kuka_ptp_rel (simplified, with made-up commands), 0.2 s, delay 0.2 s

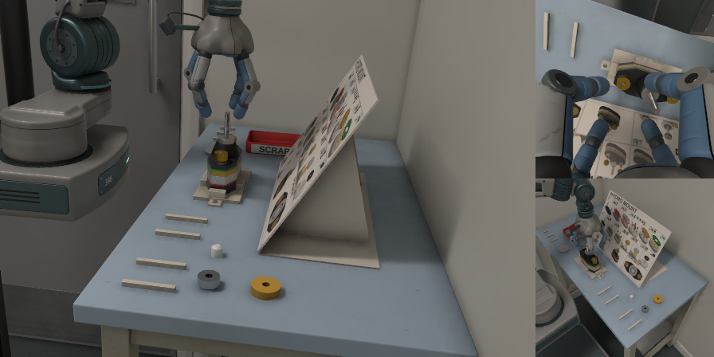R joints -87 104 -3 116 0 68 -76, 354 81 181, -1 0 -100, 52 86 0, 62, tips 0 -37 158, 44 0 158, 0 44 158, -44 0 158. Torso joints 593. Base. Camera 476 -888 430, -2 93 -37, 100 5 7

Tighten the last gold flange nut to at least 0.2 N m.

PTP_REL {A1 -0.13, A2 -0.30, A3 1.72, A4 2.05, A5 0.64, A6 -3.92, A7 0.38}
GRIP(32.5)
SET_thumb({thumb_x 0.0, thumb_y 0.5, thumb_z 0.1})
SET_index({index_x -6.8, index_y 0.0, index_z 0.0})
SET_middle({middle_x 0.0, middle_y -6.8, middle_z 0.0})
SET_ring({ring_x 6.7, ring_y 0.0, ring_z 0.0})
